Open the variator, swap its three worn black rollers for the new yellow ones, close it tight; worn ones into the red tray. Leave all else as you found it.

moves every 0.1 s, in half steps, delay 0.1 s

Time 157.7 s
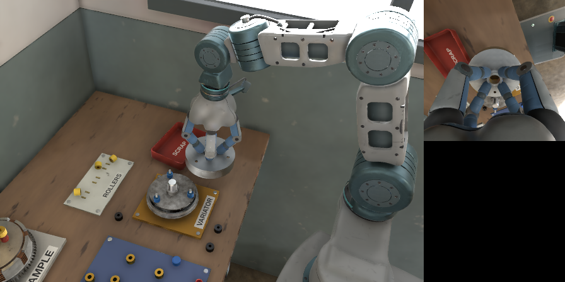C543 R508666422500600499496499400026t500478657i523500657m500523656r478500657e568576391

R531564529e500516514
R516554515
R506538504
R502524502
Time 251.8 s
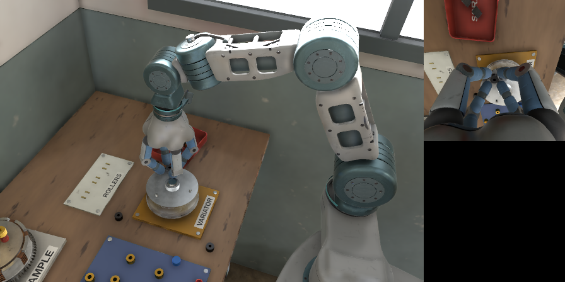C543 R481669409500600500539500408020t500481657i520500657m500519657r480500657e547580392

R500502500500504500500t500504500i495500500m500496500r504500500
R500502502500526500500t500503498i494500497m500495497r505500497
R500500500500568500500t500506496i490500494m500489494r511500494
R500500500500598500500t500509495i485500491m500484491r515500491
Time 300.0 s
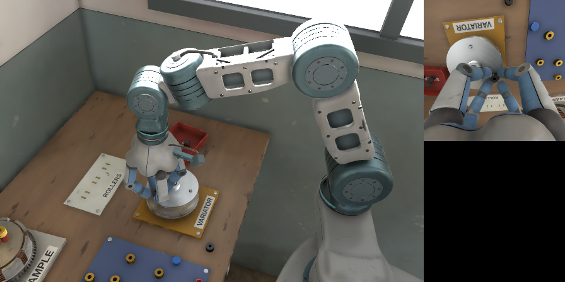C543 R476669391500600500417499445023t500479657i521500658m500521658r479500658e544580386

R500500500502390500500
R498500500500390500500
R500500500500390498500
R502502500500390500500
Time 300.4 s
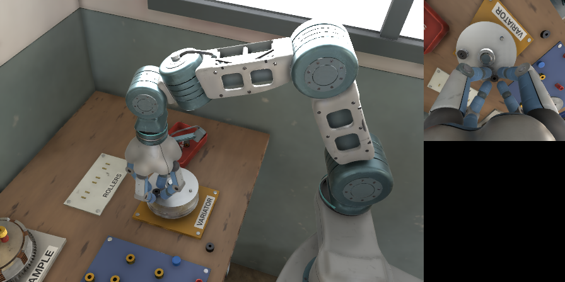C543 R476669391500600500480500402023t500479657i521500658m500521658r479500658e543579386

R500504498500390500500e500504498
R500504500500392500500
R500502500502414500500
R500500500500456502500
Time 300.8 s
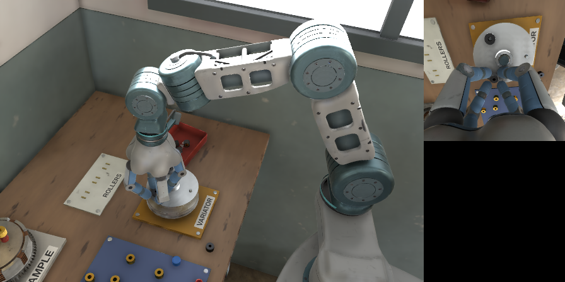C543 R476669391500600500546499411023t500479657i521500657m500521658r479500658e543580386

R500500500500488500500
hold
hold
R500502500t500505500i496500500m500495500r505500500
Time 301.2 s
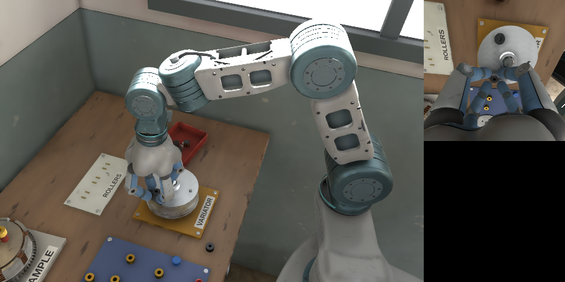C543 R475669391500600500556500417023t500479657i521500657m500521658r479500658e543580386

R500502500500502500500
R500502500500504500500t500505500i496500500m500495500r505500500
R500502500500512500500t500501499i499500499m500498499r501500499
R502502500500546500500t500505497i492500496m500491496r508500496
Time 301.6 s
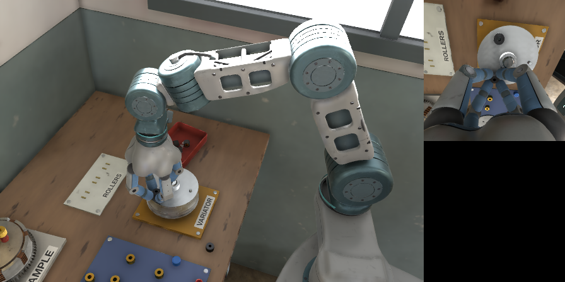C543 R475670391500600500554500416015t500483658i518500658m500517658r483500658e543580386

R500502500500584500500t500510494i485500492m500484491r515500491
R500500500500606500500m500485492r515500492
R500500500500610500500t500511495i485500492m500484491r516500492e504508498
R500498500500610500500t500511494i483500491m500482490r517500491
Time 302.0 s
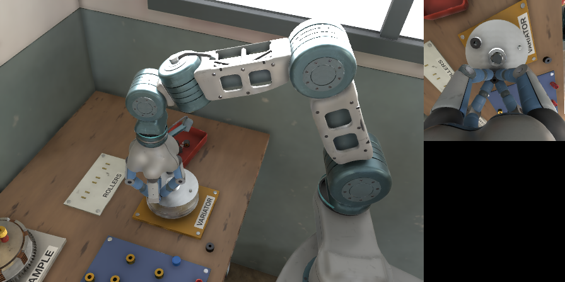C543 R475670391500600500497500400013t500484656i516500656m500516657r484500656e543580386

R500498500500610500500t500512494i482500490m500482489r518500490
R500500500500610500500
R500498500500610500500
R500498500500610500500
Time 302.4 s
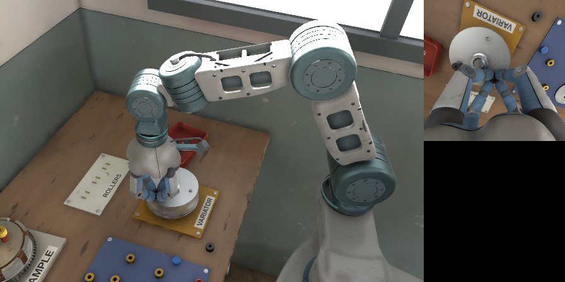C543 R476670391500600500427500432012t500484656i516500656m500516657r485500657e543580386

R500498500500610500500
R500498500500610500500
R500498500500610500500e502502500
R500498500500610500500
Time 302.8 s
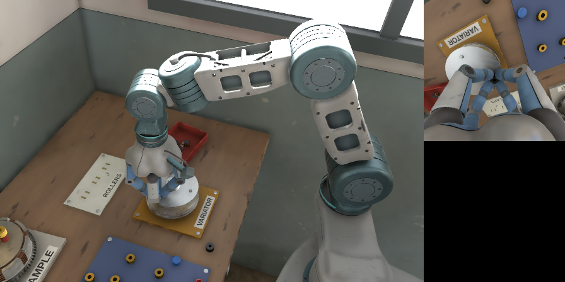C543 R476670391500600500401500514012t500484656i516500656m500515657r485500657e543580386

R500498500500610502500
R500498500500610502500
R500498500500608500500e504504498
R500498500500608500500
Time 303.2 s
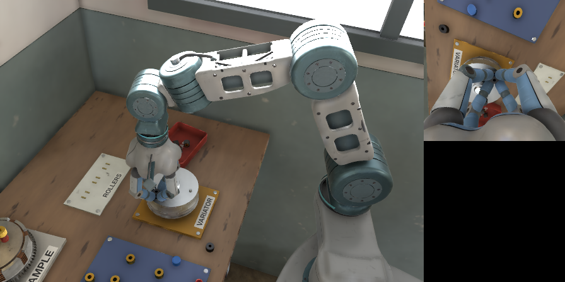C543 R476670391500600500433500574012t500484656i516500656m500515657r485500657e543580386

R500498500500610502500
R500498500500610500500
R500498500498610500500
R500498500500610500500
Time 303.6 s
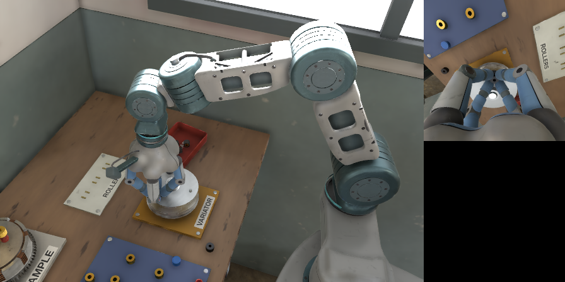C543 R476670391501600500505500600012t500484656i516500656m500516657r485500657e543581386

R500498500500610502500e502504500
R500498500500610500500
R500498500500610500500
R500498500500610500500
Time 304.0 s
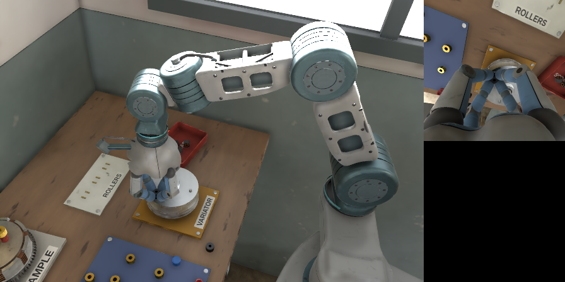C543 R476670391500600500574500567012t500484656i516500656m500516657r485500657e544581386

R500498500500602500500
R500498500500566500500
R500498500500526500500
Rt500510495i486499492m500485491r515499491
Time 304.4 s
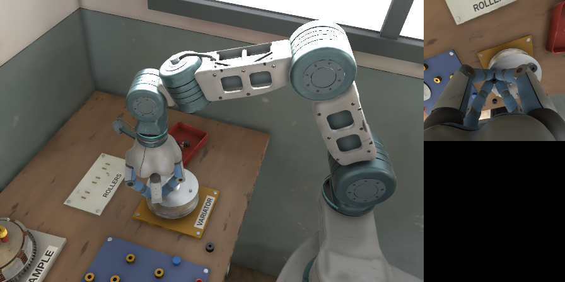C543 R476670391500600500599500515012t500484656i516500656m500516657r485500657e543581386

Rt500508497i488499494m500488494r512499494
Ri488499494r512499494
Ri488499494r512499494
R500498500t500508496i488499494r513499493
R500496500
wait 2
Rt500504498i494500497m500493497r506500497
R500496500500498500500t500500501i500500499m500499500r501500500
R500494500t500498500i502500500m500502500r498500500
R500494500500490500500t500497500i503500500m500503500r497500500
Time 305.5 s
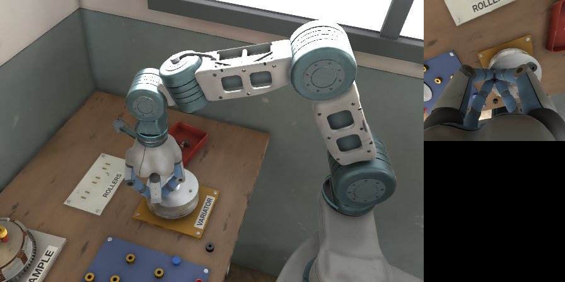C543 R476670391500600500599500515014t500484657i517500657m500517657r484500657e543581386

R500494500500454500500e506506498
R500496500500414500500i501500500
R502496500500394500500t500498500r499500500
R500498500500390500500i501500500m500501500r498500500
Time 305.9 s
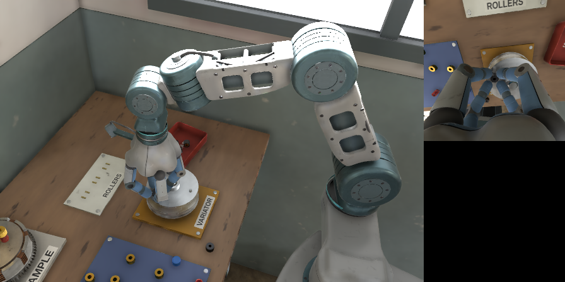C543 R476668391500600500584500553020t500481657i519500657m500520657r481500657e544581386

R500500500500390500500i501500501
R502500500500390500500t500499500m500501500
R500500500500392500500m500501500
R500500500500392500500i501500500
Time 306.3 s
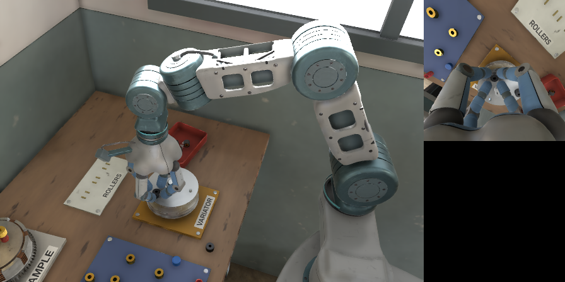C543 R476668391500600500531500595022t500479657i520500657m500520657r479500657e544580386

R500500500500390500500e500504500
R500500500500390500500
R500500500500390500500
R500500500500390500500
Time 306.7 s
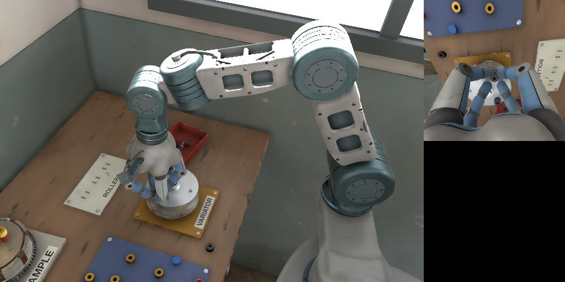C543 R476668391500600500455500589023t500479657i521500657m500521657r479500657e544580386

R500500500500390500500
R500500500500392500500
R500500500500392500500
R500500500500390500500
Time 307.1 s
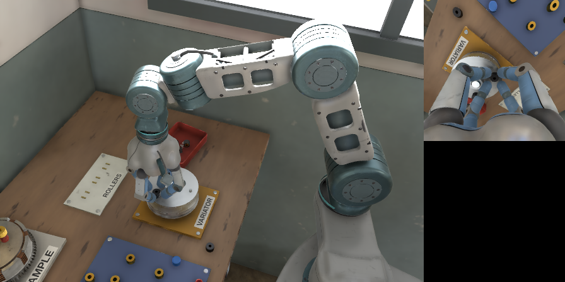C543 R476668391500600500405500531023t500479657i521500657m500521657r479500657e544580386

R500498500500390500500
R500498500502390500500
R500500500502390500500
R500500500500390500500
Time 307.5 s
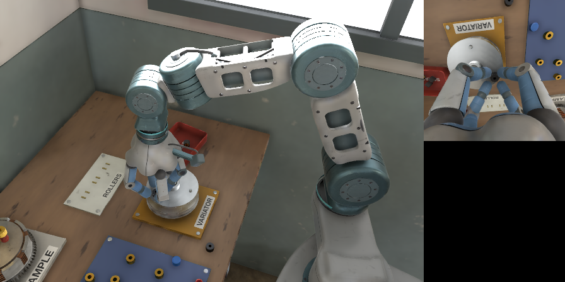C543 R476668391500600500411500454023t500479657i521500657m500521657r479500657e544579386

R500500500500392500500
R500500500500392500500
R500502500500390500500
R500504500500390500500
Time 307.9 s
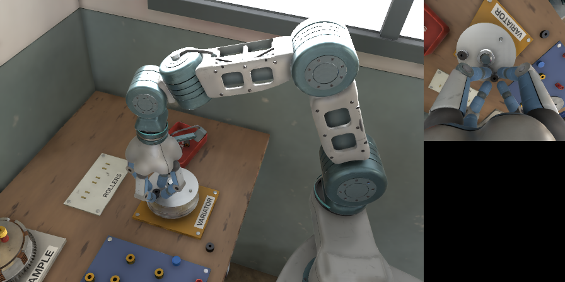C543 R476668391500600500479500402023t500479657i521500657m500521657r479500657e543579386

R500504500500390500500
R500504498500398500500
R500502500500434500500
hold
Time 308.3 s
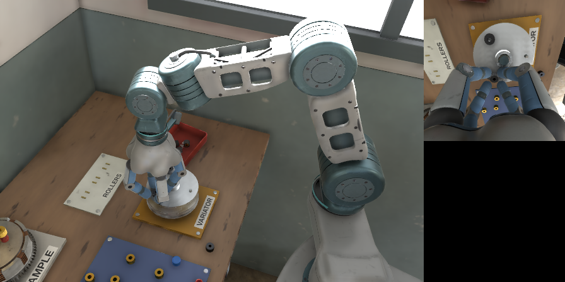C543 R476669391500600500545499411023t500479657i521500657m500521657r479500657e543579386

hold
Ri501500501
hold
hold
Ri502500501
R500502500
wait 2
Ri503500501
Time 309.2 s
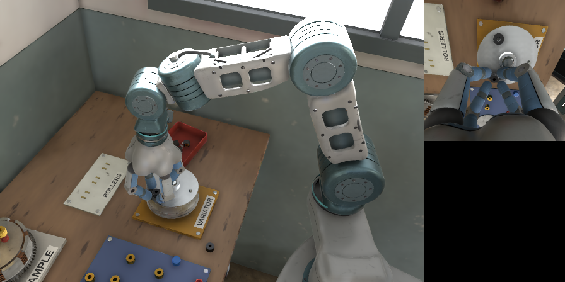C543 R476669391500600500554500416023t500479657i520500657m500521657r479500657e543579386

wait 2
R500502500t500505500i496500500m500495500r504500500
R500504500500502500500
Rt500505500i496500500m500495500r504500500
R500502500500510500500t500501500i499500500m500499500
R500502500500546500500t500505497i493500496m500493496r507500496
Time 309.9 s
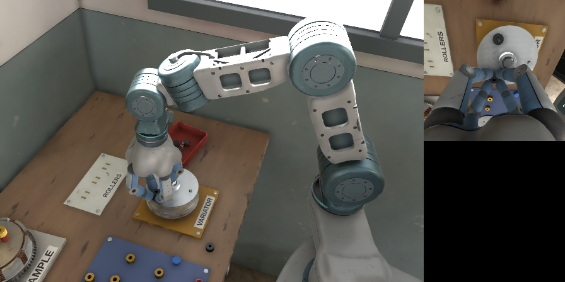C543 R476670391500600500552500414016t500483658i517500658m500517658r482500657e543579386

R500502500500586500500t500510494i485500492m500485491r514500492
R500500500500606500500t500513493i480500489m500480488r519500489
R500498500500608500500i482500490m500481489
R500498500500608500500
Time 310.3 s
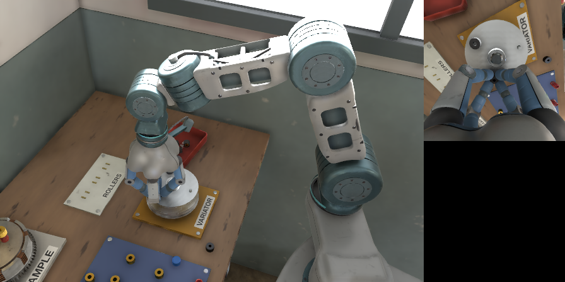C543 R476670391500600500486500401012t500484656i515500656m500516656r484500656e542578386

R500498500500610500500
R500498500500610500500
R500498500500610500500
R500498500500610500500
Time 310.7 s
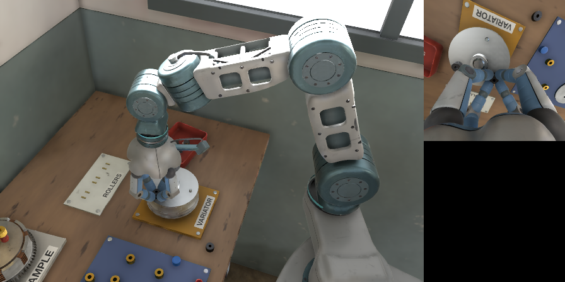C543 R476670391500600500427500432012t500484656i515500656m500516656r484500656e542578386

R500498500500610500500
R500498500500610500500
R500498500500610500500
R500498500500610500500
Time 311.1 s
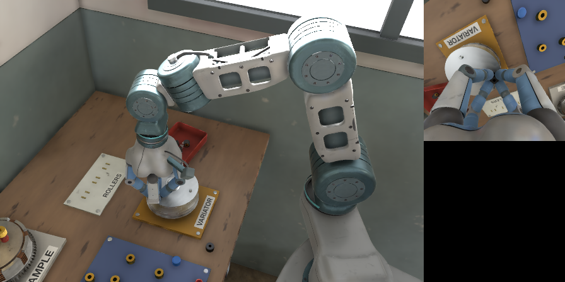C543 R476670391500600500400500505012t500484656i515500656m500516656r484500656e542577386

R500498500500608500500
R500498500500608500500
R500498500500610500500
R500498500500610500500e510520506
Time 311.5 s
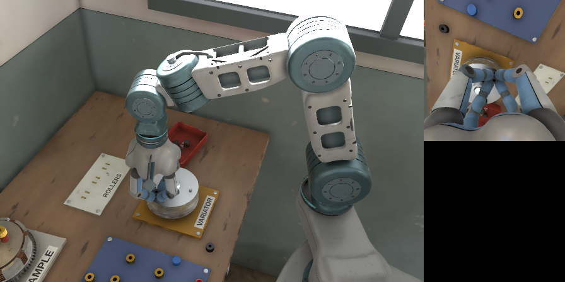C543 R476670391500600500432500574012t500484656i515500656m500516656r484500656e542576386

R500498500500610500500
R502498500500610502500
R500498500500610500500
R500498500500608502500
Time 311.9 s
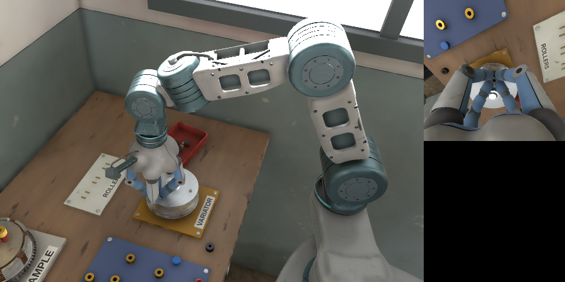C543 R476670391501600500505500600012t500484656i515500656m500516656r484500656e542579386

R500498500500608502500
R500498500500610500500
R500498500500610500500
R500498500500610500500
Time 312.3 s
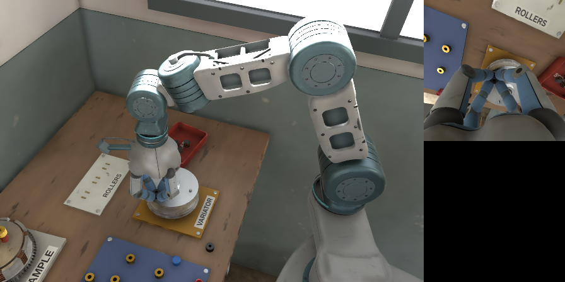C543 R476670391500600500574500567012t500484656i515500656m500516656r484500656e542578386

R500498500500602500500
R500498500500566500500
R500498500500526500500
hold
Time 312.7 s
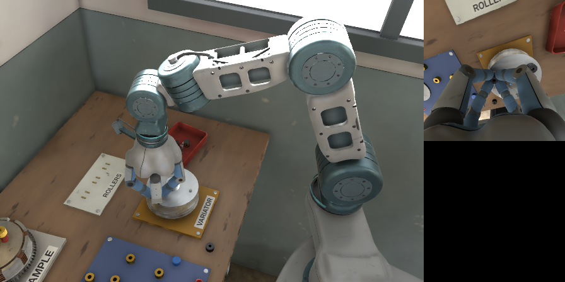C543 R476670391500600500599500515012t500484656i515500656m500516656r484500656e542578386

hold
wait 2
R500496500
Re514526496
hold
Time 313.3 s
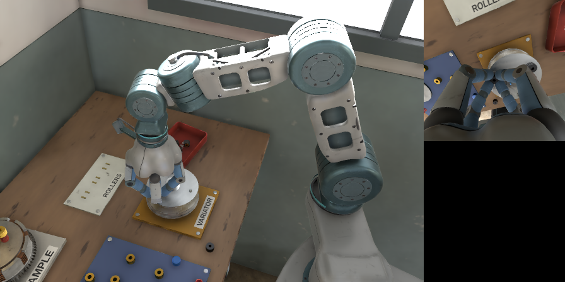C543 R476670391500600500599500515012t500484656i515500656m500516656r484500656e542578386

hold
hold
hold
R500496500t500509496i486500493m500486493r513500493
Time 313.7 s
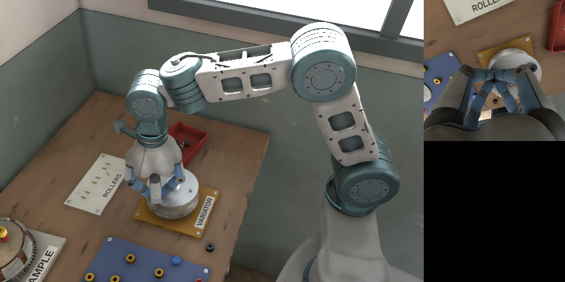C543 R476670391500600500599500515012t500484657i515500656m500515656r484500656e544581386

R500494500500498500500t500503499i495500498m500495498r504500498
R500494500500496500500t500499500i501500500m500501500r499500500
R500492500500488500500t500497500i503500500m500503500r497500500
R500492500500454500500
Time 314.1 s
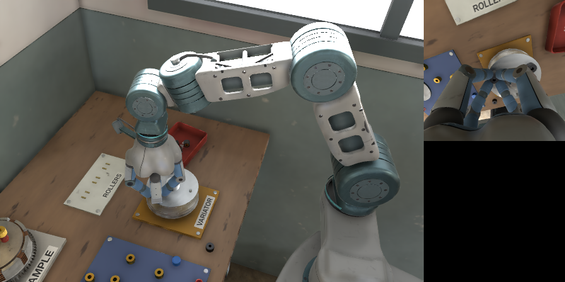C543 R476670391500600500599500517016t500483657i517500657m500517657r482500657e544581386

R500494500500416500500
R500496500500396500500t500499500i501500500
R500496498500392500500t500499500i502500500m500501500
R502498500500390500500t500498501m500502501r499500501
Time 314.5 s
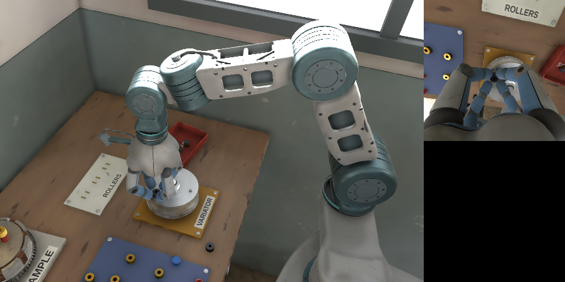C543 R475668391500600500572500569019t500481657i519500657m500519657r481500656e544580386

R502500500500390500500i502500501r498500501e500504500
R500500500500392500500
R500500500500392500500m500501500
R500502500500390500500
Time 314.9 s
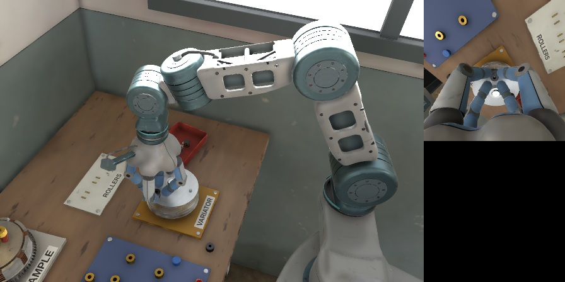C543 R476668391500600500493500600022t500479658i521500658m500520658r479500657e544580386

R500502500500390500500
R500500500500392500500
R498498500500392500500
R500500500502390500500e498502498
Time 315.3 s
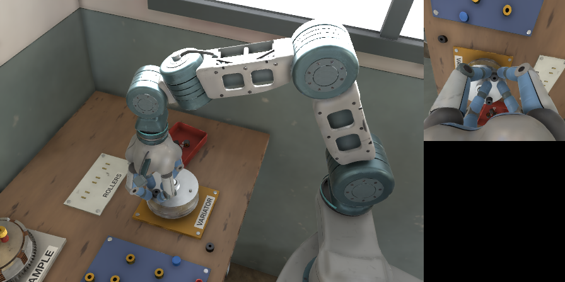C543 R476668391500600500431500573023t500479658i521500658m500521657r479500657e544580386

R500500500502390500500
R500500500500392500500
R500500500500392500500
R500500500500390500500
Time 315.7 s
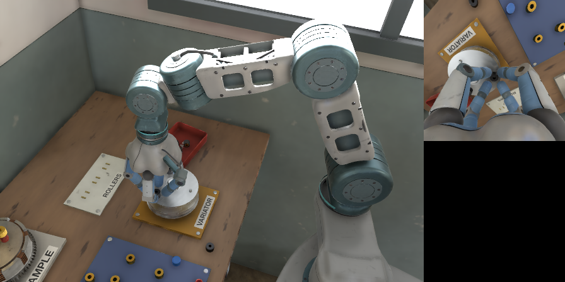C543 R476668391500600500400500493023t500479658i521500658m500521657r479500657e544580386

R500498498500390500500e500504498
R500500500502392500500
R502500500502392500500
R500502500500390500500
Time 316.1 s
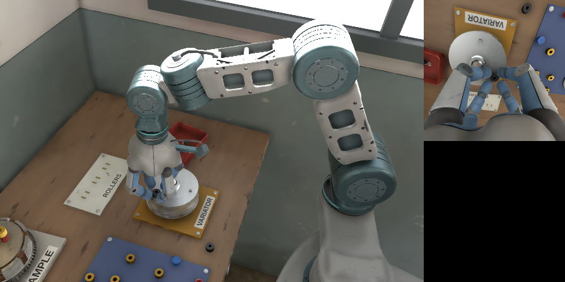C543 R476668391500600500427500431023t500479658i521500658m500521657r479500657e544580386

R498502500500390500500
R500502500500392500500
R500502500502392500500
R500504500502392500500e498504498
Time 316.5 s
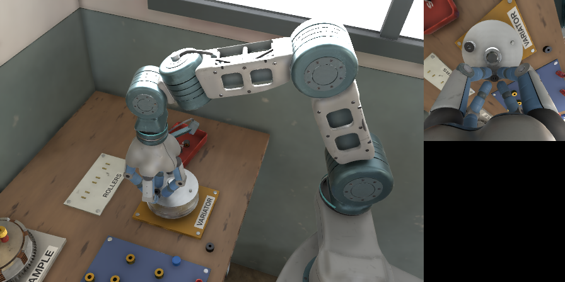C543 R475669391500600500497500400023t500479658i521500658m500521657r479500657e543579386

R500504500500398500500
R500502500500434500500
R500500500500474500500
Ri501500500
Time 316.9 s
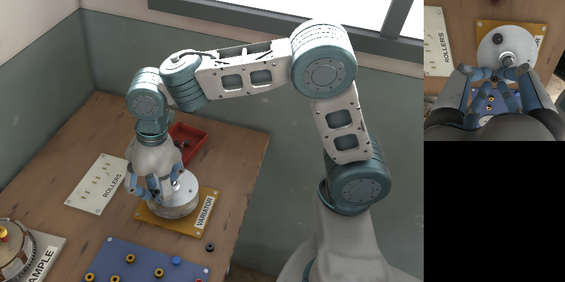C543 R475669391500600500553500415023t500479658i520500657m500521657r479500657e543580386

hold
Ri502500500
hold
hold
R502502500
Ri502500501
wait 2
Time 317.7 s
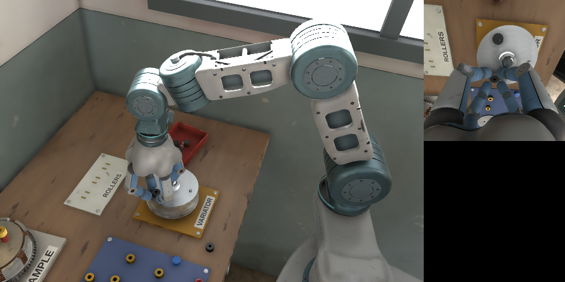C543 R476670391500600500553500415023t500479658i520500657m500521657r479500657e543580386

R500502500t500506500i497500501m500495500r504500500
R500504500500502500500
R500504502500504500500i496500500m500495500r505500500
R500502500500512500500t500502499i499500500m500499500r501500500
R500502500500546500500t500506496i492500496m500492495r508500496
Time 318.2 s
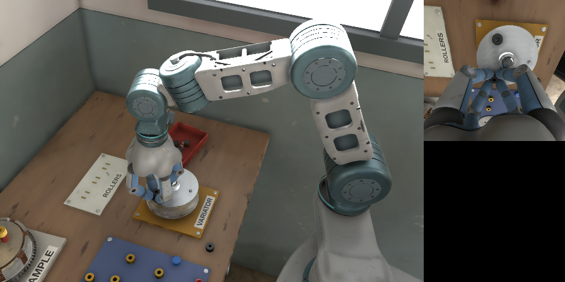C543 R476670391500600500550500413015t500483658i517500657m500518658r482500658e543580386

R500502500500584500500t500511494i485500492m500484491r515500492
R500500500500604500500t500513492i481500489m500481488r518500489e500504498
R500500500500608500500t500513493m500481489r518500490
R500498500500610500500
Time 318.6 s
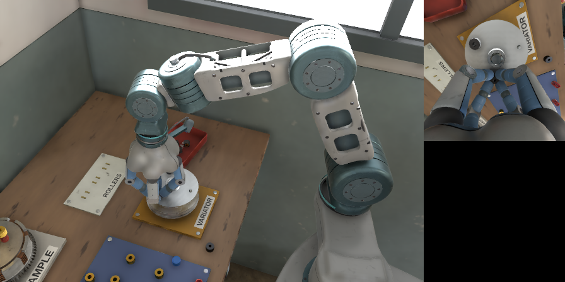C543 R476670391500600500494500400012t500485657i516500656m500516656r484500656e543580386

R500498500500610500500
R500498500500608500500
R500498500500608500500e500504500
R500498500500610500500
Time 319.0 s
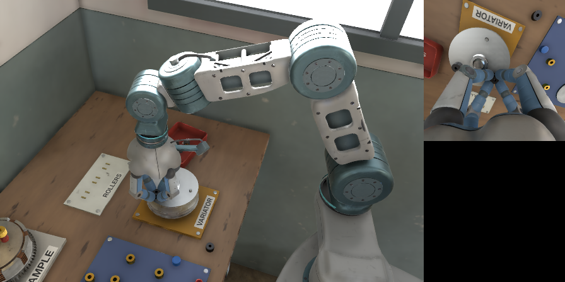C543 R476670391500600500426500433012t500485656i516500656m500516656r484500656e543580386

R500498500500610502500
R500498500500610502500
R500498500500608500500
R500498500498608500500e502508500
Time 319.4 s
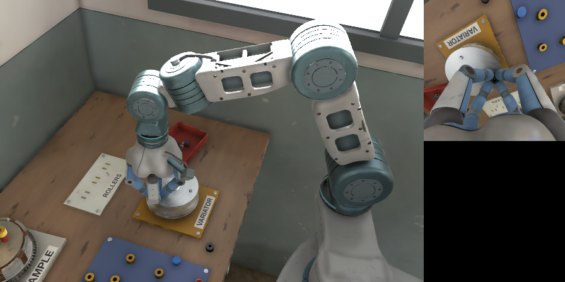C543 R476670391500600500401500515012t500485656i516500656m500516656r484500656e543580386

R500498500498610500500
R500498500500610502500
R500498500500610500500
R500498500500608500500
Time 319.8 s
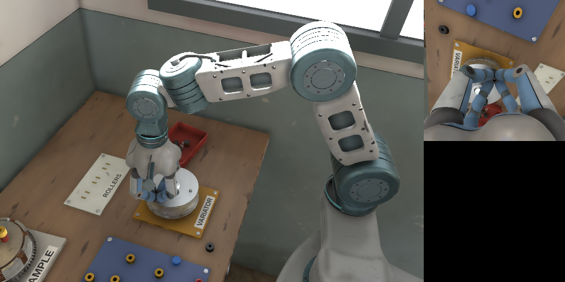C543 R476670391500600500441500581012t500485657i516500656m500516656r484500656e543581386

R500498500500608500500
R500498500500610500500
R500498500500610500500
R500498502500608500500e502506500
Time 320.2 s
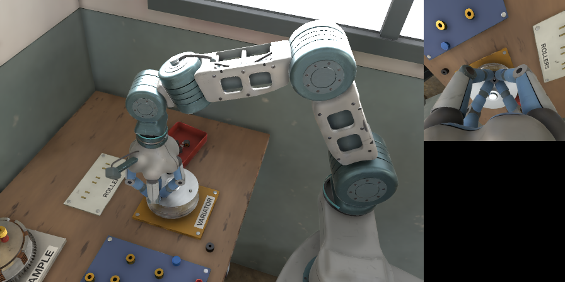C543 R476670391500600500506500600012t500485657i516500656m500516656r484500656e543581386

R500498500500608500500
R500498500500610502500
R500498500500610500500
R500498500500610500500
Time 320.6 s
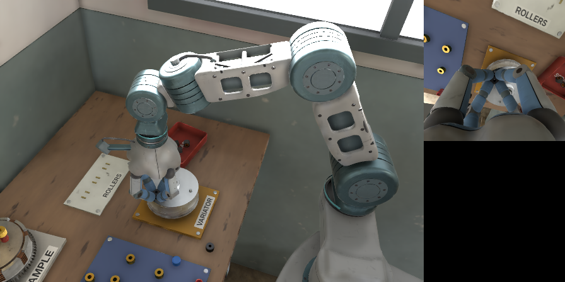C543 R475670391500600500574500567012t500485657i516500656m500516656r484500656e543581386

R500498500500602500500
R502498500500566500500
hold
Rt500511495
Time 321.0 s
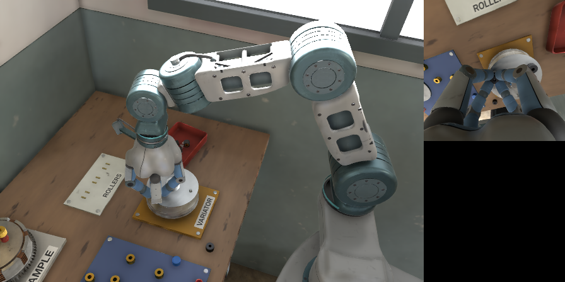C543 R475670391500600500599500514012t500485657i516500656m500516656r484500656e543581386

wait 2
R500498500t500506497i491500495m500490495r509500495
R500496500500498500500t500500499i500500499m500501500r501500500
R500496500500496500500t500498500i502500500m500502500r498500500
R500494500500488500500t500497500i503500500m500503500r497500500
R500494500500454500500e506506498
